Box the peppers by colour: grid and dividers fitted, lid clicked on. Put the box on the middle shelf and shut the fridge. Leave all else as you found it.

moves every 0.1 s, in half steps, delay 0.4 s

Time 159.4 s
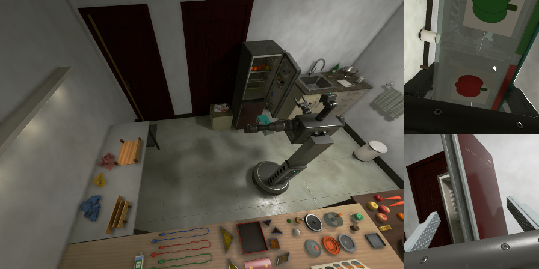C553 R802799621470463588595500532110e882832544 L697873568598497520497400500100e623818507

hold
hold
hold
L502498498500500500500
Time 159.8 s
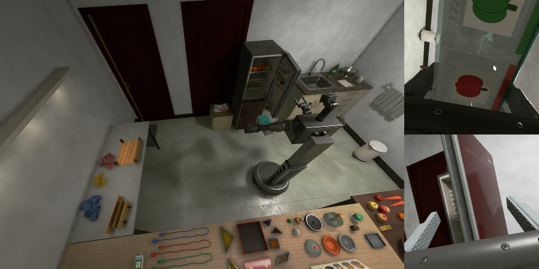C553 R802799620470463588595500532110e882832544 L697872568598497520497400500100e623818507

hold
hold
hold
hold
hold
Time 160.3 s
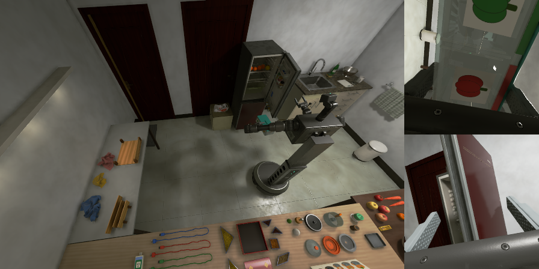C553 R802799620471463588595500532110e881833544 L697873568598499520499400500100e623817507

hold
hold
hold
hold
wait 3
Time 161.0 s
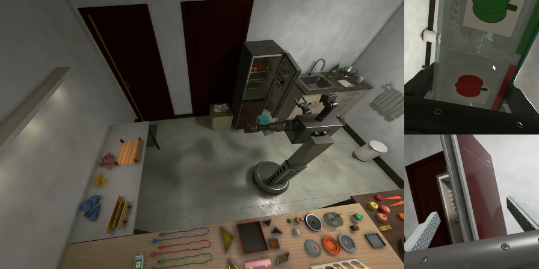C553 R802799620471463588595500532110e881833544 L697873568598499520499400500100e623817508

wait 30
R506524485493494495460
R513548472487488490460
R517570459482482484460
R520580455478480483460
R520584453475478481460
R518584453475478481460
R518584453475478479460e560440466
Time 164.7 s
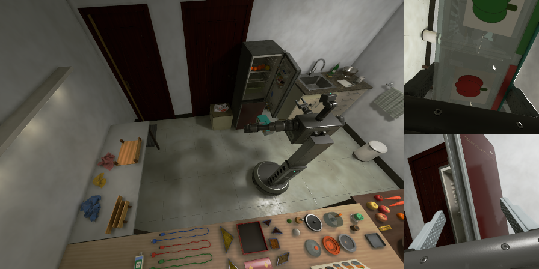C553 R803806617464470588593498537084e887831540 L697873568598499520499400500100e623817508

R518584451475476479468e553440471
R520582453477476481500e545446472
R522584451475478481500e537452473
R522582451475478481500
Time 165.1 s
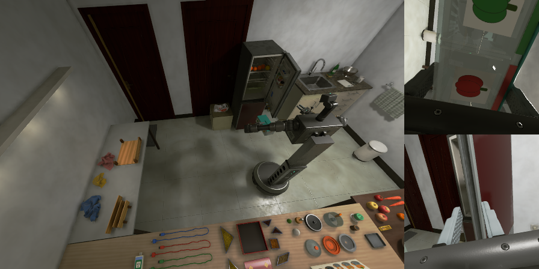C553 R808825607448492585585493552025e901822531 L697873568598499520499400500100e623817508

R522584451475478481500
R522584451475476479500
R522584449475476479500
R524584449475478481500
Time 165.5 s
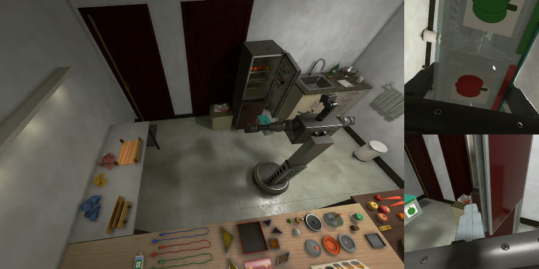C553 R812842597435515574574492567000e911811525 L697873568598499520499400500100e623817508

R524582449477480481500
R520570455480482484500
R516552466484486488500
R510528483491492493500
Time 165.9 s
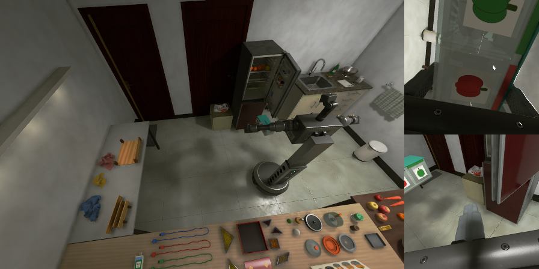C553 R817861586427537558561495579000e916804521 L697873568598499520499400500100e623817508

R503510494
hold
R500498498
hold
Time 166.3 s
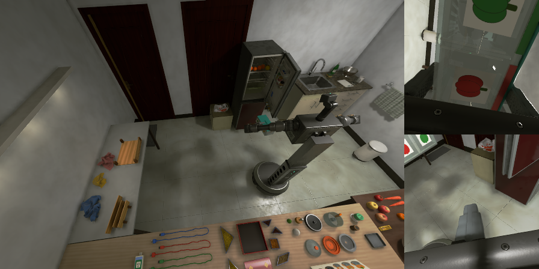C553 R820873579426551545552500586000e916802521 L697873568598499520499400500100e623817508

B502500500
B508500500
B516500500
B525500500
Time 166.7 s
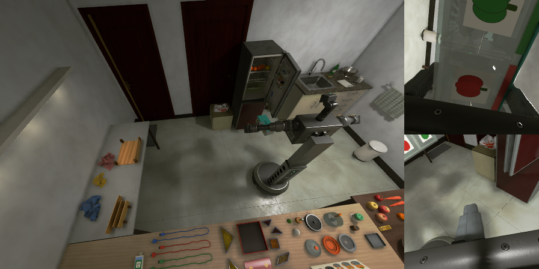C553 R821875578426552543551500586000e916802521 L697873568598499520499400500100e623817508

B533500500
B541500500
B548500500
B554500501
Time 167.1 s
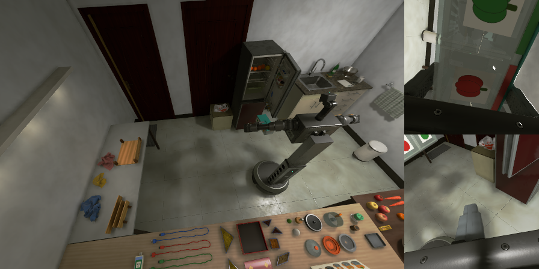C553 R821874581426552543551500586000e916802524 L697873570598499520499400500100e623817511

B559500501
B563500500
B566500500
B568500500
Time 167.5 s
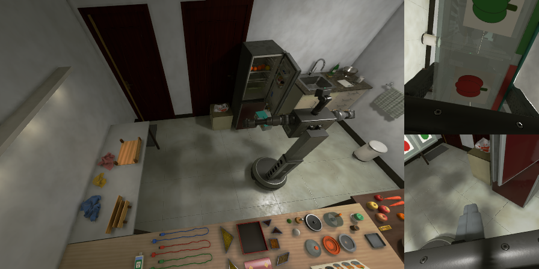C553 R819874601426552543551500586000e915802541 L696873591598499520499400500100e622817528

B570500500
B570500500
B569500500
B566500500
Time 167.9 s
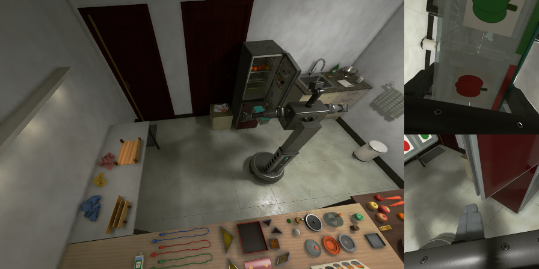C553 R817874626426552543551500586000e913802568 L694873615598499520499400500100e620817555

L502494498 B563500500
B560500500
B555500500
B548500500
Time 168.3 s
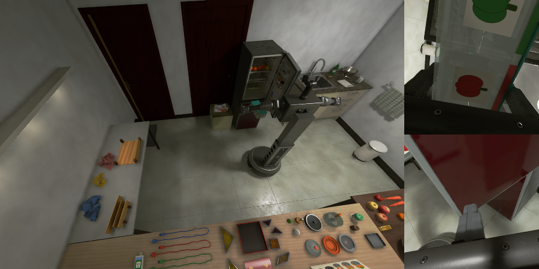C553 R815875660426552543551500586000e911802599 L691873650598499520499400500100e617817586

B542500500
B535500500
B527500500
B518500500
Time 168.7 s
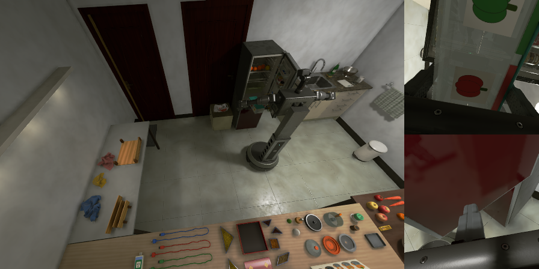C553 R813875683426552543551500586000e909802625 L690873672598499520499400500100e616817612

B509500500
hold
hold
hold
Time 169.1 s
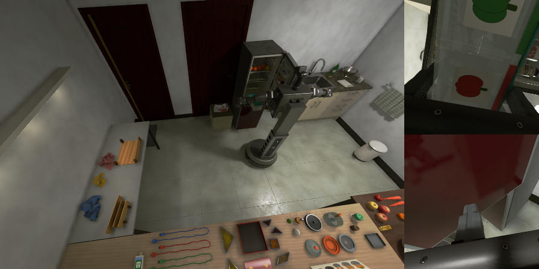C553 R812875700426552543551500586000e908802641 L688873689598499520499400501100e614817627

hold
hold
L500500500500500500500
hold
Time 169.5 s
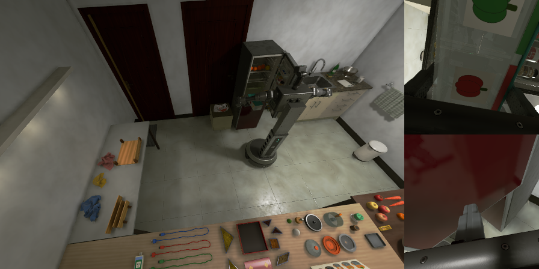C553 R812875700426552543550500586000e908802643 L688873690598499520499400500100e614817630

hold
hold
hold
hold
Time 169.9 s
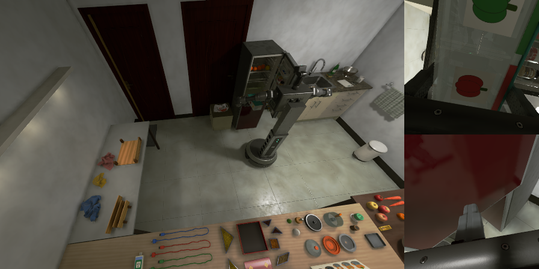C553 R812875701426552543551500586000e908802643 L688874690598502520501400501100e614817630

L502494500
hold
hold
hold
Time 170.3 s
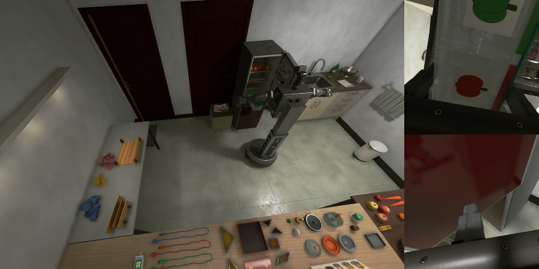C553 R812875700426552543551500586000e908802643 L688874690598501520501400501100e614816630

hold
hold
hold
hold
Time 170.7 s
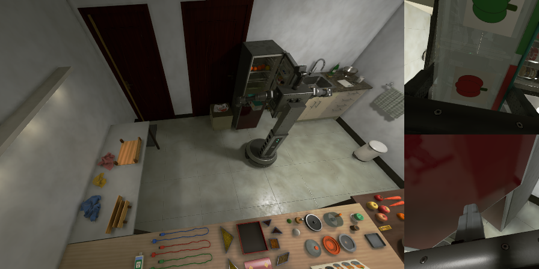C553 R812875700426552543551500586000e908802643 L688874690598501520501400501100e614816630

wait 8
L511482511501490496500
L519470526501480496500
L527458535503472496500
L531452540503468496500
L532450542503466494500
L530452543503466494500
L530452543503464496500
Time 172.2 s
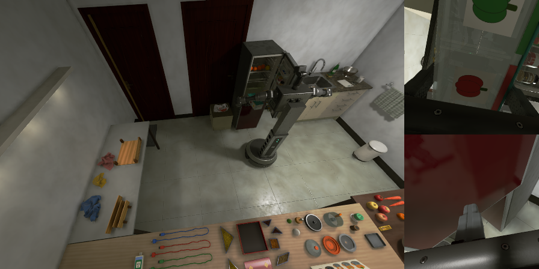C553 R812875700426552543551500586000e908802643 L690871693596502527502400501100e613816628

L529452541503466496500
L528452541505466495500
L528452541505466495500
L528452541505464495500
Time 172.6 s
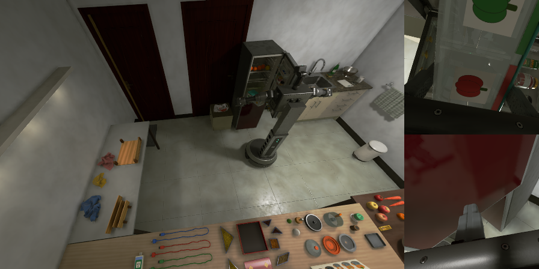C553 R812875700426552543551500586000e908802643 L696863702586501551501400501100e612816624

L529450539505464495500
L527450539505466495500e539544523
L527452537505466495500e546550528
L525452539508466497500e558558531
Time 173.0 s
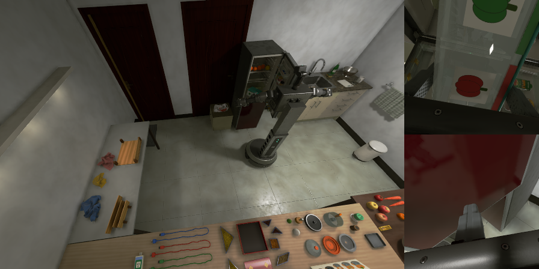C553 R812875700426552543551500586000e908802643 L702855711569502572501400501100e614820624

L527454537506466497500
L527452537506466497500
L529450535508466497500
L527450535508466497500
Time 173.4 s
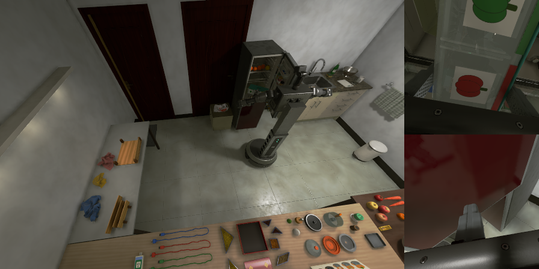C553 R812875700426552543551500586000e908802643 L706847719550501587501400501100e622829629

L529452537506464497500
L528452543506466499500
L528454547506470499500
L522462558506478499500e607512534
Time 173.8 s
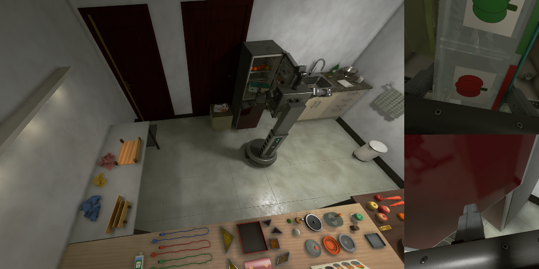C553 R812875700426552543551500586000e908802643 L712837728522500598501400500100e640844636

L515474567506488499500
L505486570
L499490571506498501500
L499492573
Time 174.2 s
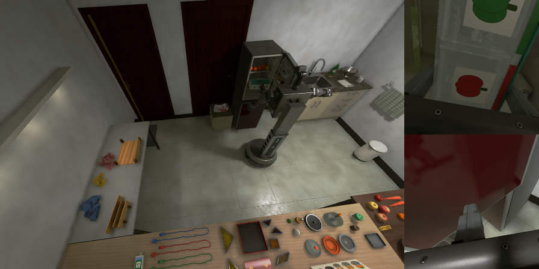C553 R812875700426552543551500586000e908802643 L717829738496500600500400500100e670855644

L503492570
L504492564
L505492552
L502490530
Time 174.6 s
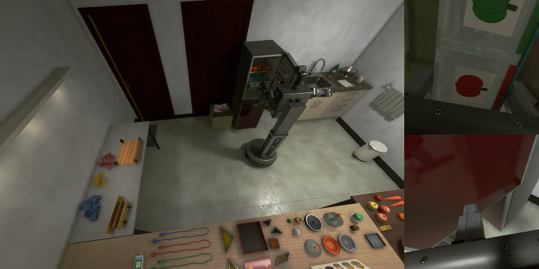C553 R812875700426552543551500586000e908802643 L718827753490500599499400500100e678852652

hold
hold
hold
hold
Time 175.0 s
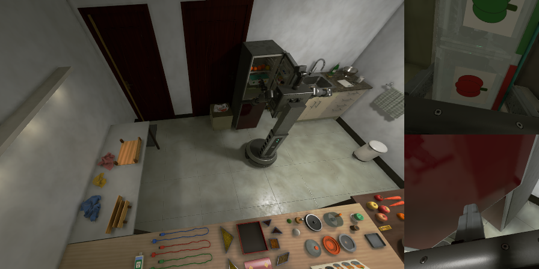C553 R812875701426552543551500586000e908802643 L719827767489500599499400500100e680847659

L504490512506502503500
L503488524508502503500
L502488530508500503500
L504490532508500503500
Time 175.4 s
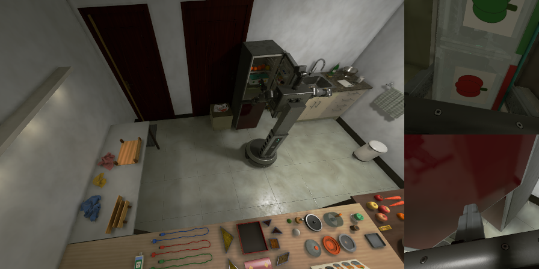C553 R812875700426552543551500586000e908802643 L718827768490500599499400500100e680846660

L505492538
L501492542
L502492544
L501494542
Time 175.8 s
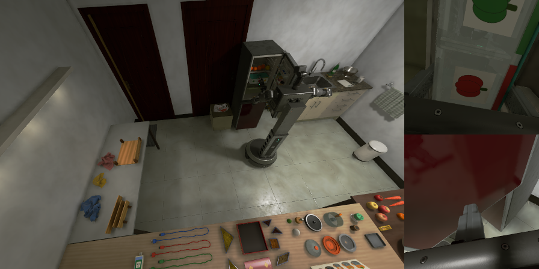C553 R812875700426552543551500586000e908802643 L719826772490498600500400498100e681845662

L501494538
L496492533
L496490531
L497492527
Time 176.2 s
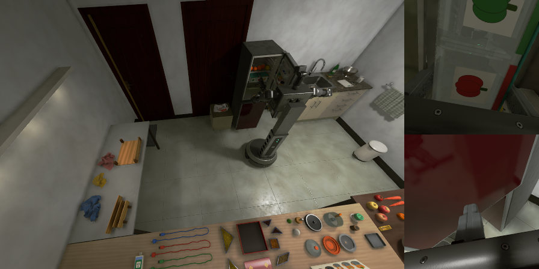C553 R812875700426552543551500586000e908802643 L720826782491497600501400497100e684841667

L498490514
hold
L499490496
hold
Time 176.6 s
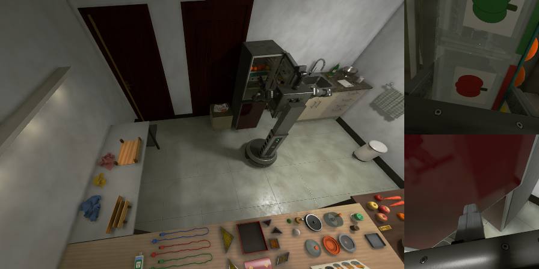C553 R812875700426552543551500586000e908802643 L719826791491497600501400497100e687837671

hold
L497494506506500499500
L496498515
L496502513504498499500
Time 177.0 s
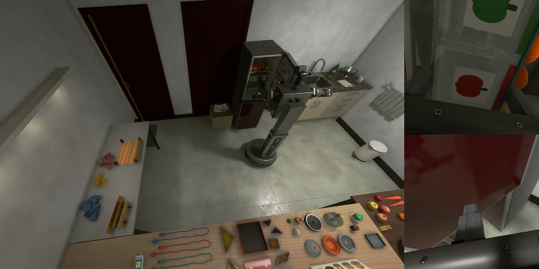C553 R812875701426552543551500586000e908802643 L719826793491497600501400497100e688836673

L497502506
L498504502
L500502498
L501504496
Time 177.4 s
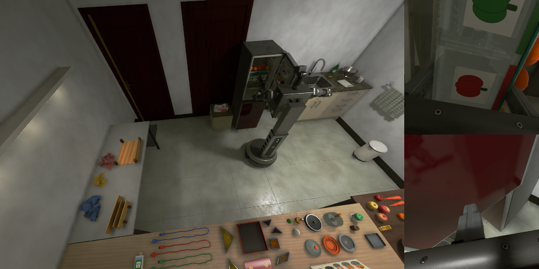C553 R812875700426552543551500586000e908802643 L719826794491496599500400497100e689835673

hold
hold
L500502498502500500510
hold
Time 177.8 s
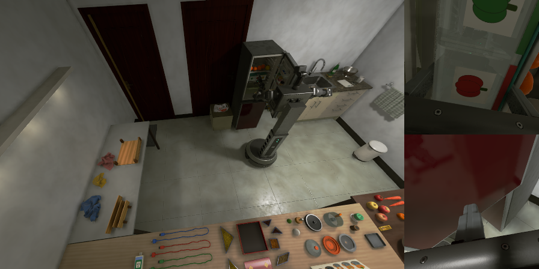C553 R812875700426552543551500586000e908802643 L718828796490497599501400497100e691834674

L500500498
L500498500
L498496500
hold
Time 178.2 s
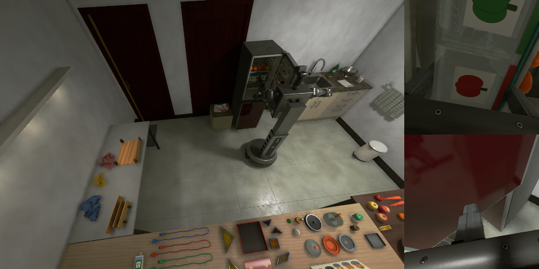C553 R812875700426552543551500586000e908802643 L718828796490495599501400495104e691834674

hold
hold
L503500477498500498500
L504500457496500499500e473522481
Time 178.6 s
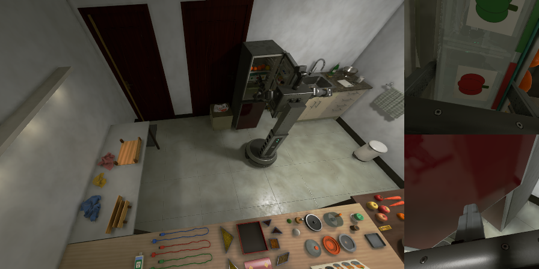C553 R812875700426552543551500586000e908802643 L718828796490495599501400495110e691834674

L503500449e471524478
L502500455498500500493
L500502472
L501504492
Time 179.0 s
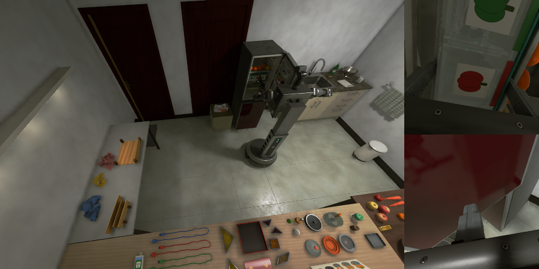C553 R812875700426552543551500586000e908802643 L719828793490496599500400496110e690835673

L502504502500500500493
hold
L500500500500500500493
hold
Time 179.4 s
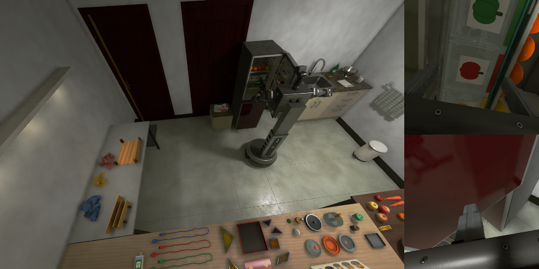C553 R812874700426552543551500586000e908802643 L719828785490497599500400497103e685839669

L500498498500500500493
hold
L500500500500500500493
hold
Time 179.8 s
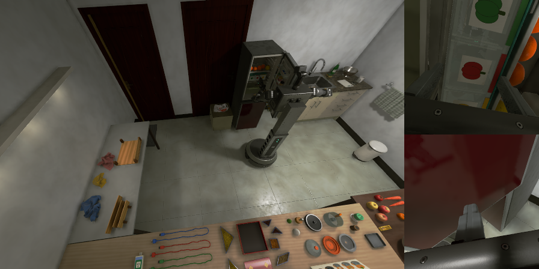C553 R812875700426552543551500586000e908802643 L719829786490497599500400497090e686840669

L498500500500500500493
hold
L500500500500500500493
L500500502
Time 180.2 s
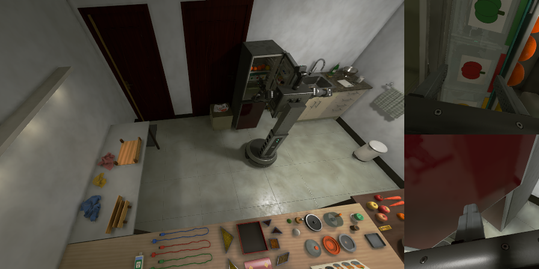C553 R812875700426552543551500586000e908802643 L719829786490497599500400497076e686840669

L500500512500500500493
L497498527
L496500533
L496502533
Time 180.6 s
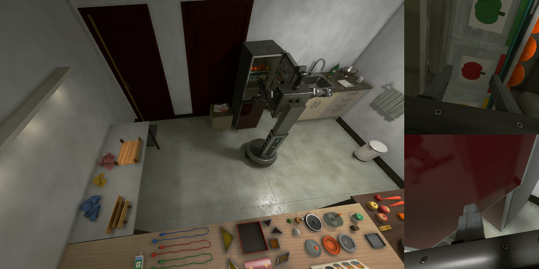C553 R812875700426552543551500586000e908802643 L719829786490497599500400497062e686840669

L494500533
L494500535
L496500535
L496500533
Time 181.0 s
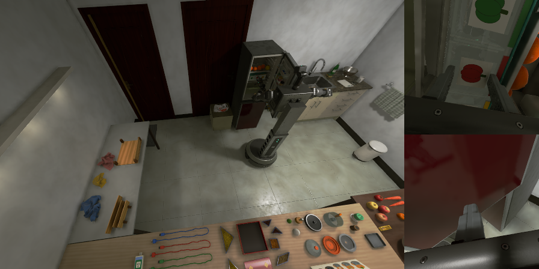C553 R812874700426552543551500586000e908802643 L719829791490497599500400497055e688837671

L496500533
L496500531
L498500518
L501500506
